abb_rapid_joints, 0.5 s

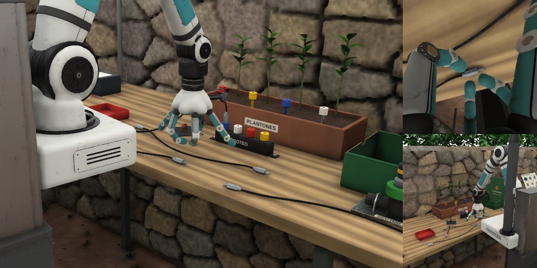R joints -7 17 131 0 32 165, 446 50 52, 0 0 -100, -93 -38 0, 26, tips 0 -21 133, 105 -34 136, 12 17 132, -12 17 133, -112 -37 129. Torso joints 691. Base. Camera -329 -809 476, 65 69 -33, 73 -68 4
MoveAbsJ [-6.9,16.6,131.0,0.0,32.3,164.8], vmax, fine, tool0;
g_MoveTo 26.1;
Set_thumb [0.0,-20.9,132.9];
Set_index [105.2,-33.9,136.0];
Set_middle [12.3,17.3,132.3];
Set_ring [-12.1,17.2,132.6];
Set_little [-112.5,-36.8,129.0];
Set_torso [690.9];
Set_base [0.0,0.0,0.0];

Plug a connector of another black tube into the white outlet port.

MoveAbsJ [-6.8,16.6,131.0,0.1,32.3,164.6], vmax, fine, tool0;
g_MoveTo 26.3;
Set_thumb [0.0,-21.3,133.0];
Set_index [108.9,-35.6,132.3];
Set_middle [13.2,17.6,132.9];
Set_ring [-11.7,17.9,132.7];
Set_little [-112.6,-36.9,128.9];
Set_base [0.0,23.1,0.1];
